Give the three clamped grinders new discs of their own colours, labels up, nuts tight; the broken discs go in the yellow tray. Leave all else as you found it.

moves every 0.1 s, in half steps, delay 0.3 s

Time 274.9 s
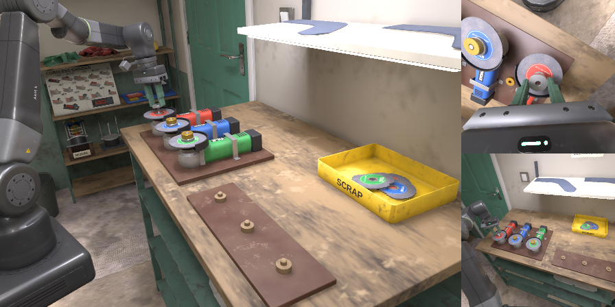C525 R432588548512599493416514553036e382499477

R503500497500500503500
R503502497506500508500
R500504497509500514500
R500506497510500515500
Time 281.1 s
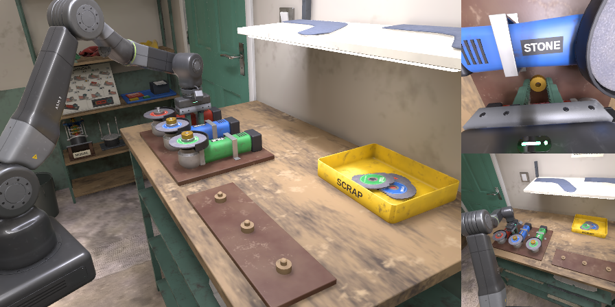C525 R463610542500600500410500456031e404510483

R489410500500480500500
R473436505500452500500
R458460507500424500500
R448480509500406500500
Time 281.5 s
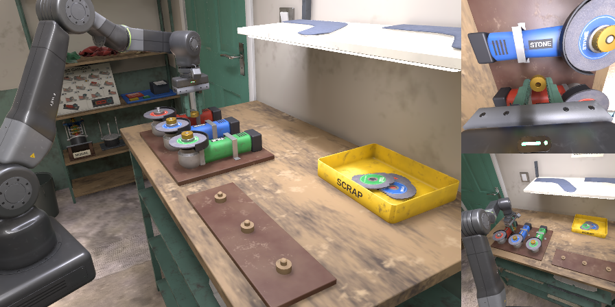C525 R463591542500600500412500453031e400505478

R447492508500400500500
R447496508500400500500
R447496508500400500500
R445496509500398500500
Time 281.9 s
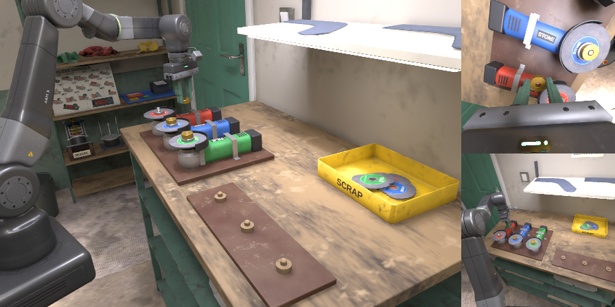C525 R454583544500600500451500413031e394501476

R445496509501398501500
R447498508501400501500
R449500508500404500500
R461508504500428500500
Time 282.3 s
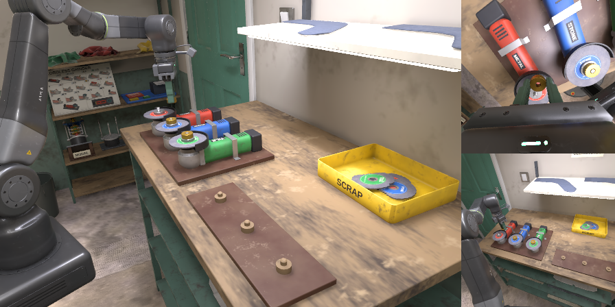C525 R442583546501600500524500403031e388499474

R476516502500456500500
R490514499500480500500
hold
hold
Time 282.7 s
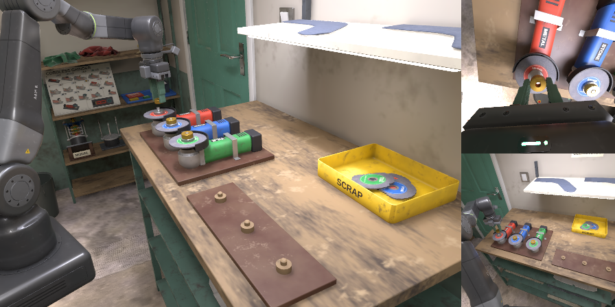C525 R433584547500600500574500433031e384497474

R500496497500500500500
R500498497501500501500
R501502499504500507500
R503504497509500511500
R503504497512500514500
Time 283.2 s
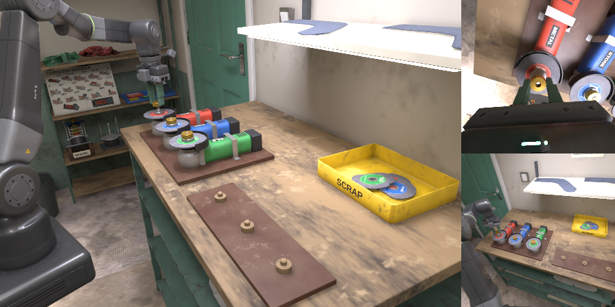C525 R432586547500600500578500438031e384498474

R501502496512500514500
R500502497507500510500
R499502499
R497502500
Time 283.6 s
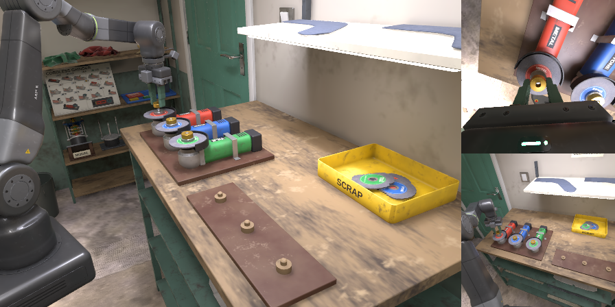C525 R433587547492599506578510438031e387497472

R497500500
R497500500
hold
R497502500497500494500
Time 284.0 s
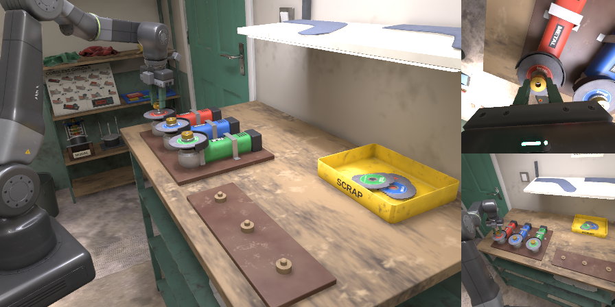C525 R433588547489599508577514438031e387498473

R499504499491500489500
R499504499488500486500
R500506497490500488500
R500504497493500490500
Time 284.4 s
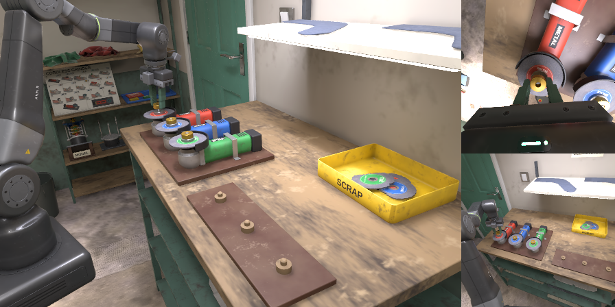C525 R433588548492599506578510438031e386498474

R500504497498500496500
hold
hold
R500500497500546500500
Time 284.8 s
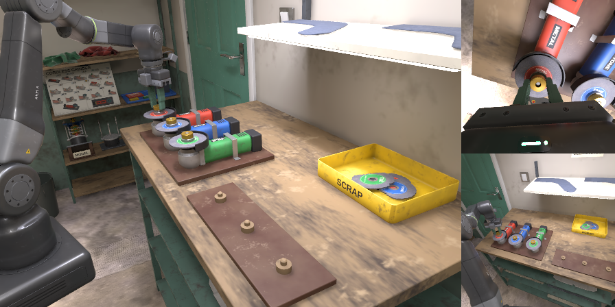C525 R433589548500600499578500438031e385498475

R500500497500592500500
R500500497500610500500
R500500497500612500500
R500500497500614500500
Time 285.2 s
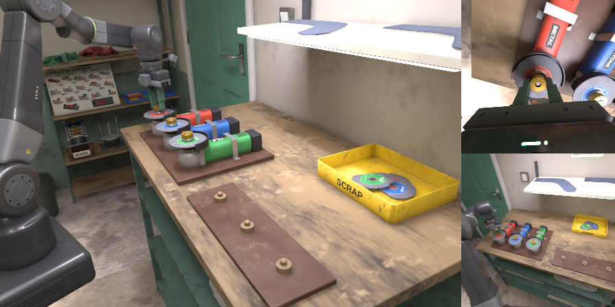C525 R433590548500600500562500422031e385498475

R500500497500614500500
R500500497500612500500
R500500497500612500500
R500500497500612500500
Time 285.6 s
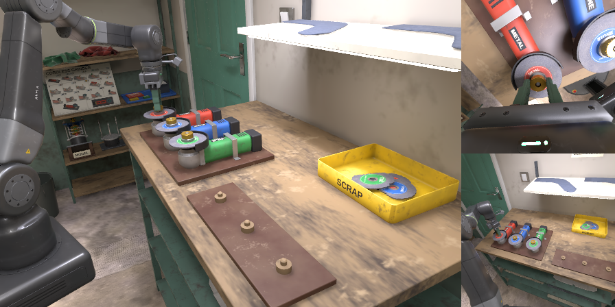C525 R433590547500600500485500401031e385498475

R500500497500612500500
R500500497500614500500
R500500497500614500500
R500500497500612500500
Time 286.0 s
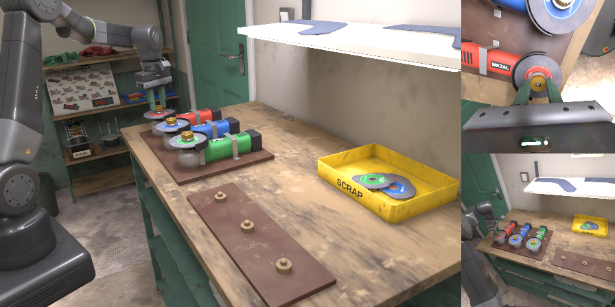C525 R433590547500600500417500444031e385498475

R500500497500612500500
R500500497500614500500
R500500497500614500500
R500500497500612500500
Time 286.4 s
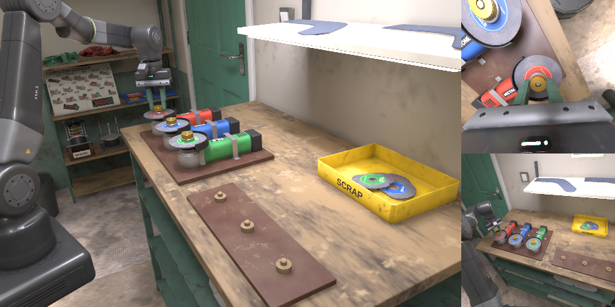C525 R433590547500600500403500523031e385498475

R500500497500612500500
R500500497500612500500
R500500497500614500500
R500500497500614500500
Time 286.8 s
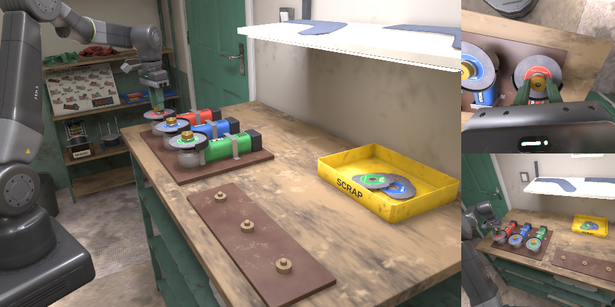C525 R432590547500600500451500587031e385498475

R500500497500612500500
R500500497500612500500
R500500497500612500500
R500500497500614500500
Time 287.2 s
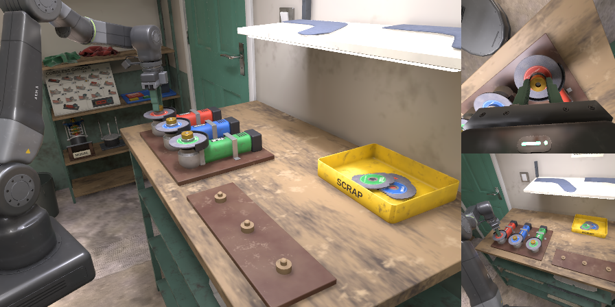C525 R432590547500600500531500595031e385498475

R500500497500614500500
R500500497500612500500
R500500497500604500500
R500500497500568500500
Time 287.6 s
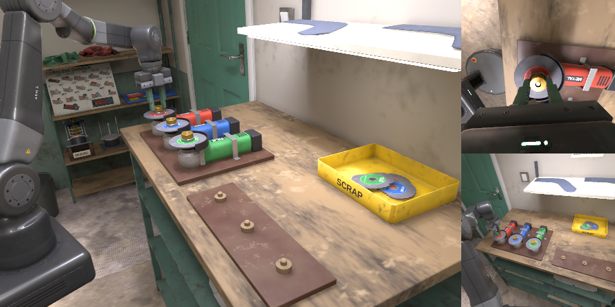C525 R433590548500600500591500541031e385498475

hold
hold
hold
R500500497500500500510
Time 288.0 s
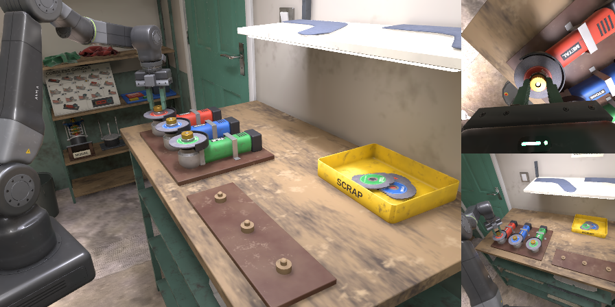C525 R433590548500600500598500482031e385498475

hold
hold
hold
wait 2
R499498499500474500500
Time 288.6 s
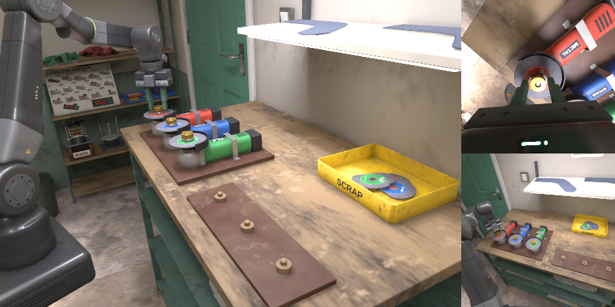C525 R433590547500600500598500481041e385499475

R499498499500428500500
R500498497501396501500
R500498497501386501500
R500498497500384500500
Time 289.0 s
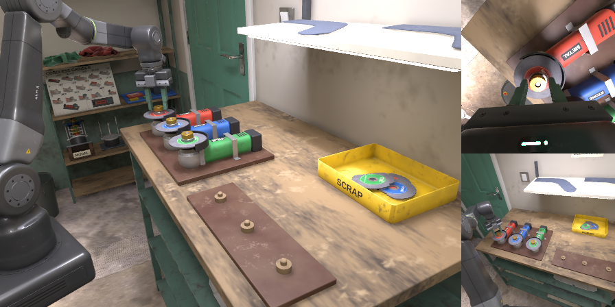C525 R433590548500600499600500505041e385499476

R499498499500382500500
R499498499500382500500
R500498497500384500500
R500498497500384500500
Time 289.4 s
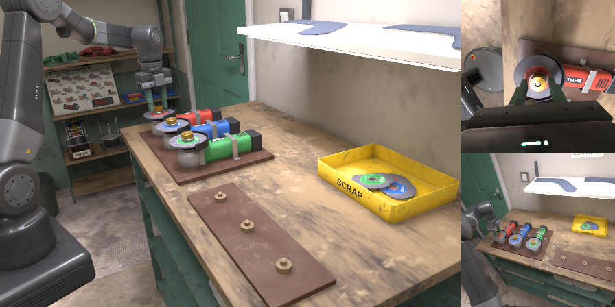C525 R433590547500600500562500578041e385498475

R500498497500384500500
R500500497500384500500
R499500499500382500500
R499498499500382500500
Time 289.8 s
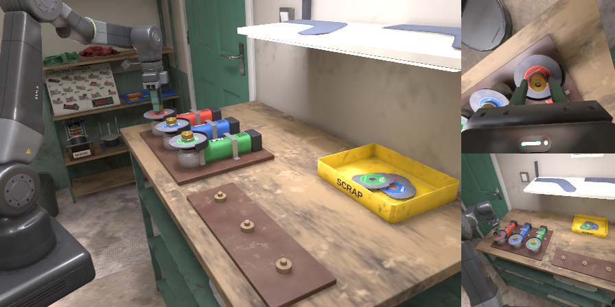C525 R433590547500600500482500598041e385498475

R499498499500384500500
R500498497500384500500
R500498497500384500500
R500498497500384500500
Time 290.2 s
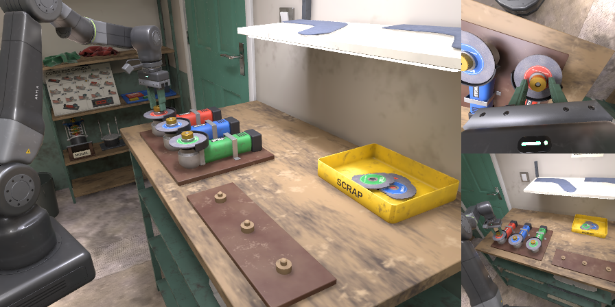C525 R433590547500600500414500550041e385498475

R500498497500384500500
R500498497500382500500
R499498499500382500500
R499498499500384500500
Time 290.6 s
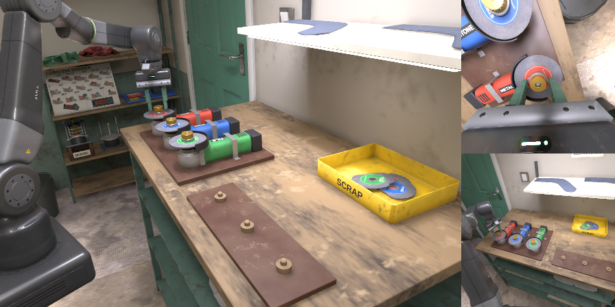C525 R433590547500600500405500468041e385498475

R499500499500384500500
R500500497500408500460
R500498497500454500500
hold
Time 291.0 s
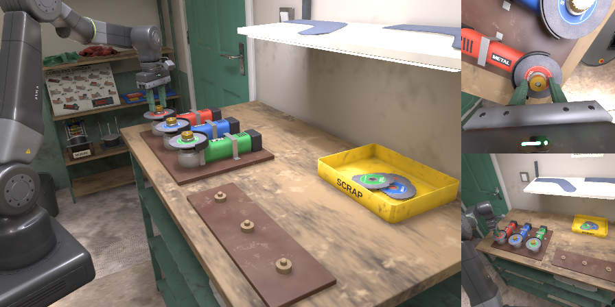C525 R432590547500600500462500407041e385498475

hold
hold
hold
R500498497500526500500
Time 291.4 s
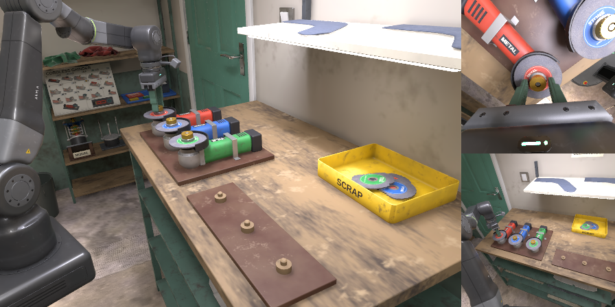C525 R433590547500600500482500402031e385498475

R500498497500572500500
R500498497500604500500
R500498497500614500500
R500498497500616500500
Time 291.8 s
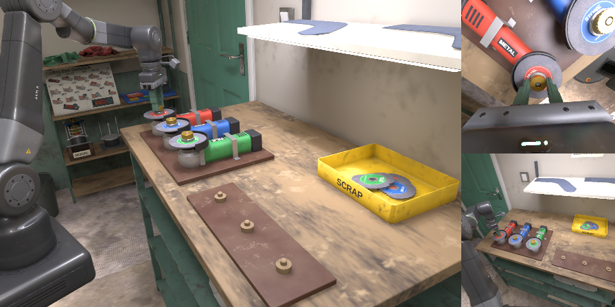C525 R433590547500600500459500409031e385498475

R500498497500618500500
R500498497500618500500
R500498497500616500500
R500498497500616500500
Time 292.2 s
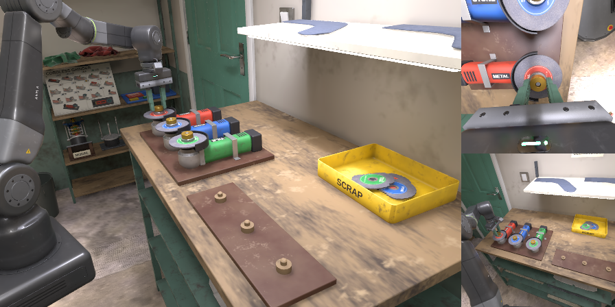C525 R433590547500600500405500470031e385498475

R500498497500616500500
R500498497500618500500
R500498497500618500500
R500498497500616500500
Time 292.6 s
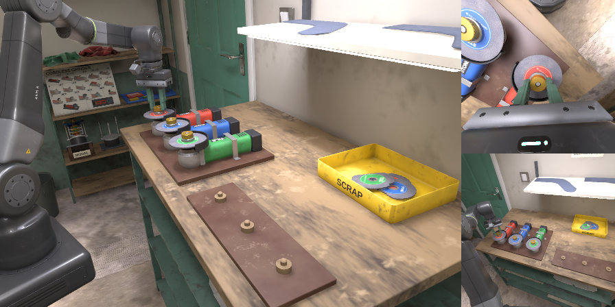C525 R433590547500600500415500552031e385498475

R500498497500616500500
R500498497500616500500
R500498497500616500500
R500498497500618500500
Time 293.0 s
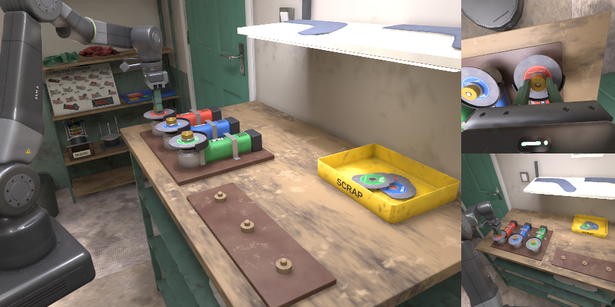C525 R433590547500600500484500599031e385498475

R500498497500618500500
R500498497500616500500
R500498497500616500500
R500498497500618500500
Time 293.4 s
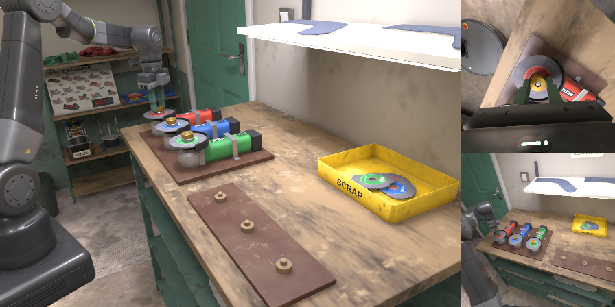C525 R433590547500600500564500577031e385498475

R500498497500618500500
R500498497500590500500
R500498497500546500500
hold
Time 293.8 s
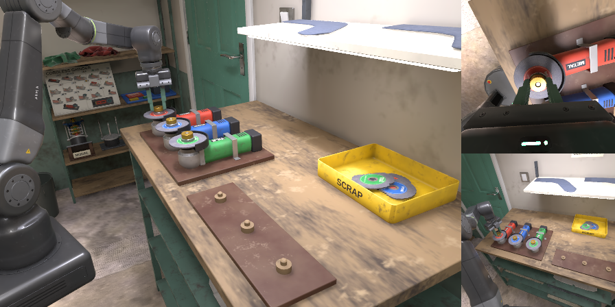C525 R433590547500600500600500502031e385498475

hold
hold
R500498497500500500510
hold
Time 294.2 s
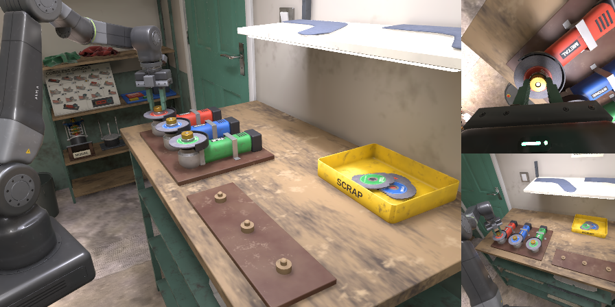C525 R433590547500600500598500481031e385498475

hold
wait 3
R499498499500474500500
R499498499500428500500
R499498499500396500500
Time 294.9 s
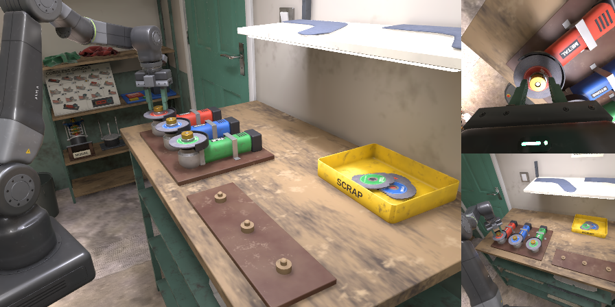C525 R433590547500600500598500481041e385498475

R500500497500384500500
R500500497500382500500
R500498497500384500500
R499498499500384500500
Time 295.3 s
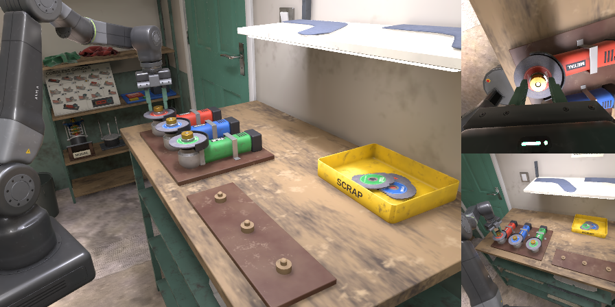C525 R433590547500600500589500545041e385498475

R499498499500384500500
R500498497500384500500
R500498497500384500500
R500498497500382500500
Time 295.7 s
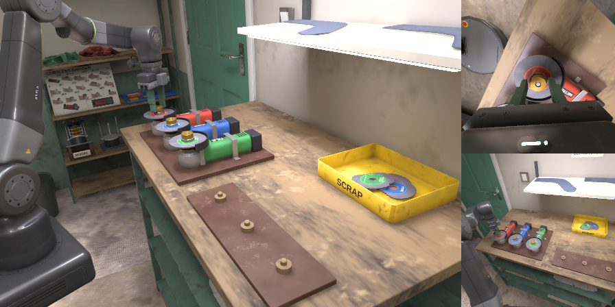C525 R432590547500600500524500597041e385498475

R499498499500382500500
R499498499500384500500
R500498497500384500500
R500500497500384500500
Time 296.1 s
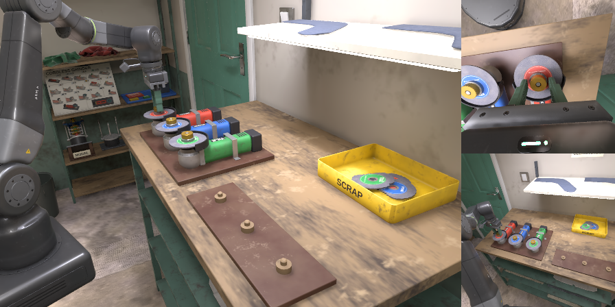C525 R433590547500600500442500582041e385498475

R500500497500384500500
R499498499500384500500
R499498499500382500500
R500498497500382500500
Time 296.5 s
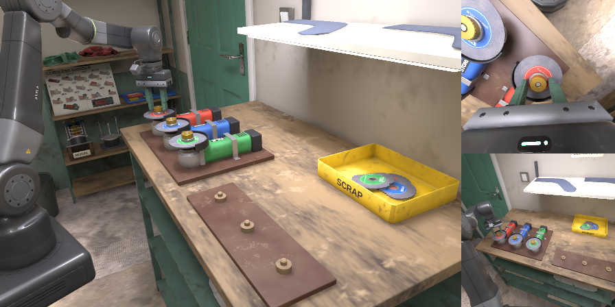C525 R433591547500600500401500510041e385498475

R500498497500384500500
R500498497500384500500
R499498499500384500500
R499498499500408500460
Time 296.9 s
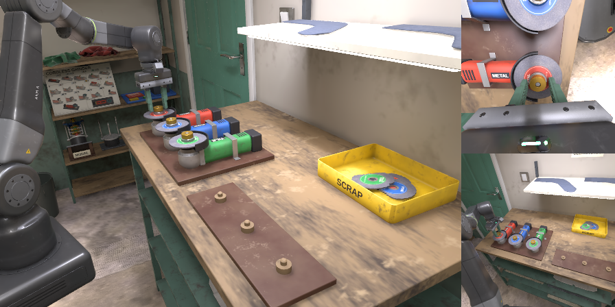C525 R433590547500600500427500431041e385498475

R500498497501454499500
hold
hold
hold
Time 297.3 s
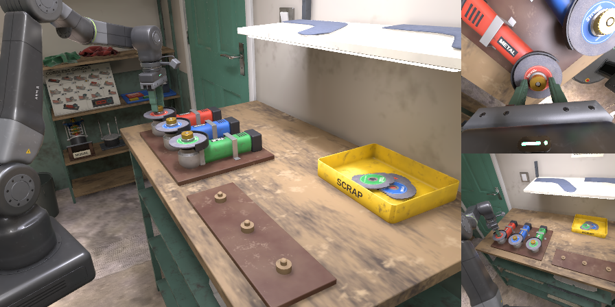C525 R432590547500600500481500402032e385498475

R500498497500500500500
R500498497500526500500
R500498497500572500500
R500498497500604500500
R500498497500614500500
R500498497500616500500
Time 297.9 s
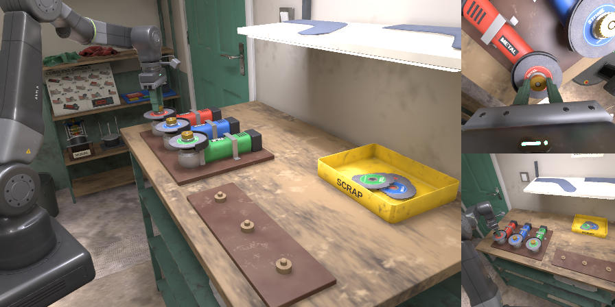C525 R432590547500600500468500405031e385498475

R500498497500618500500
R500498497500618500500
R500498497500616500500
R500498497500616500500
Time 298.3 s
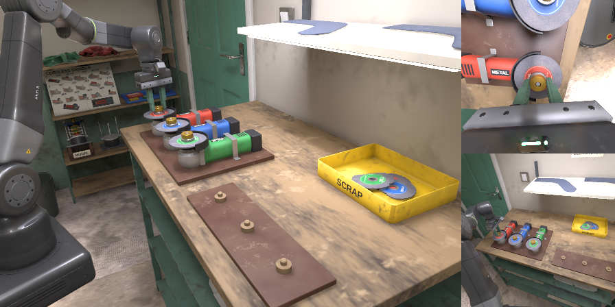C525 R433590548500600500408500460031e385498475

R500498497500616500500
R500498497500618500500
R500498497500618500500
R500498497500616500500
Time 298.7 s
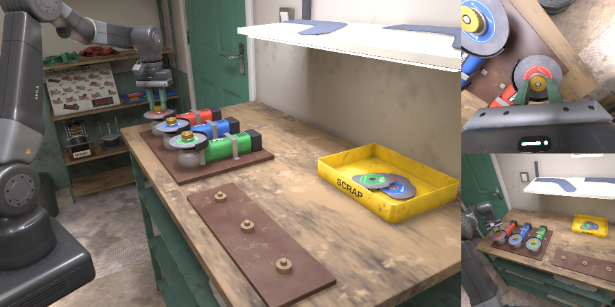C525 R433590548500600500410500543031e385498475

R500498497500616500500
R500498497500616500500
R500498497500618500500
R500498497500618500500
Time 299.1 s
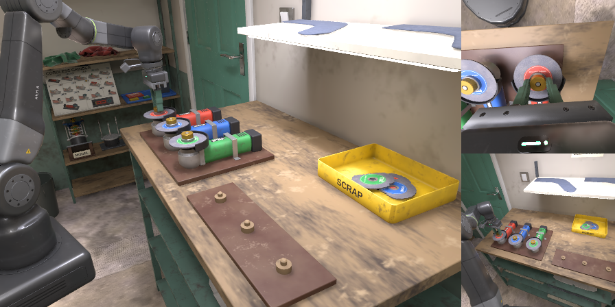C525 R433590547500600500473500596031e385498475

R500498497500616500500
R499498499500616500500
R499498499500616500500
R499498499500616500500
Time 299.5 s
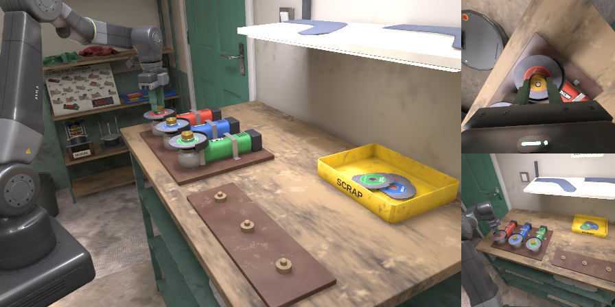C525 R433591547500600500556500583031e385498475

R500498497500618500500
R500498497500592500500
R500498497500546500500
hold
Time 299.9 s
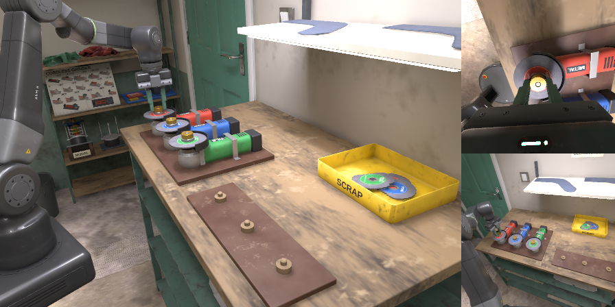C525 R433591547500600500599500513031e385498475

hold
R500498497500500500510
hold
hold
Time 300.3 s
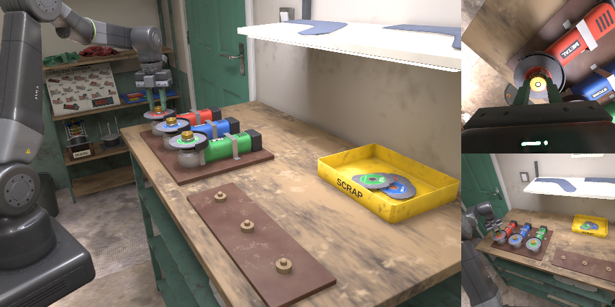C525 R433591547500600500598500482031e385498475

hold
R499500499500492500500
R499500499500452500500
R499498499500410500500
